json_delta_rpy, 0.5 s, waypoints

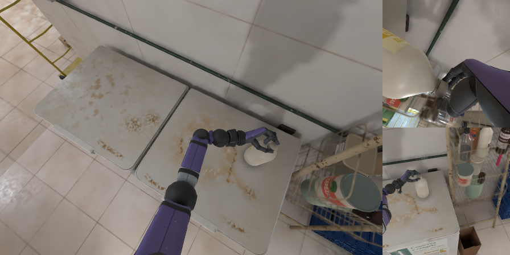R 566 -197 1168, -12 -99 -10, 98 -13 11, 30, tips 15 24 122, 24 73 123, 6 64 122, -8 30 74, -18 31 67. Base. Camera 249 28 1811, 32 18 -93, 49 -87 0

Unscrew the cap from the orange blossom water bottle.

{"arm": {"position": {"x": 0.0, "y": 0.1, "z": 0.0}, "grip": 0.42, "thumb": {"thumb_x": 0.1, "thumb_y": -3.3, "thumb_z": 0.0}, "index": {"index_x": -0.1, "index_y": 1.9, "index_z": 0.0}, "middle": {"middle_x": 0.0, "middle_y": 10.5, "middle_z": 0.0}, "ring": {"ring_x": -1.0, "ring_y": 1.0, "ring_z": 2.1}, "little": {"little_x": -0.1, "little_y": 1.0, "little_z": 2.1}}, "base": {"forward": 0.0, "left": -0.1, "turn_left": 0.0}}
